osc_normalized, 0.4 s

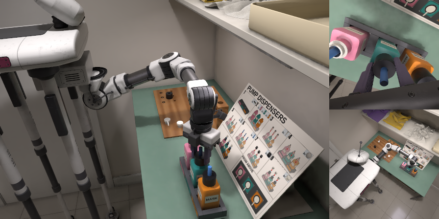R 591 -422 142, 0 0 -100, 59 -81 0, 40. Base. Camera 406 -1012 703, 11 85 -52, 98 -17 -6

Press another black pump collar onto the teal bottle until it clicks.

[0.000, 0.000, 0.000, 0.000, 0.000, 0.000, 0.04, 0.000, 0.000, 0.000]
